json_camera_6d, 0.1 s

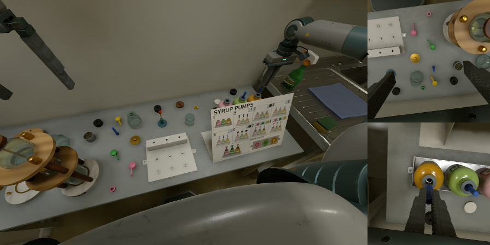R 446 -215 716, 0 57 82, -98 17 -12, 10. L -354 -84 312, 0 57 82, -97 21 -15, 128. Base. Head -15 55. Camera 1490, 0 -57 -82
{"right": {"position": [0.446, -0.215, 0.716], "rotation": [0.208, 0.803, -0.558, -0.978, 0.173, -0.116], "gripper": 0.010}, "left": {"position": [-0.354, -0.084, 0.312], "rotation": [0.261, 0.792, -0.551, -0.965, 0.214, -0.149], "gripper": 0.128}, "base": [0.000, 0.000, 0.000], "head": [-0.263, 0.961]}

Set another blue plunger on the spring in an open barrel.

{"right": {"position": [0.447, -0.197, 0.733], "rotation": [0.208, 0.805, -0.556, -0.978, 0.172, -0.116], "gripper": 0.000}, "left": {"position": [-0.354, -0.084, 0.312], "rotation": [0.261, 0.792, -0.552, -0.965, 0.215, -0.148], "gripper": 0.128}, "base": [0.000, 0.000, 0.000], "head": [-0.264, 0.961]}
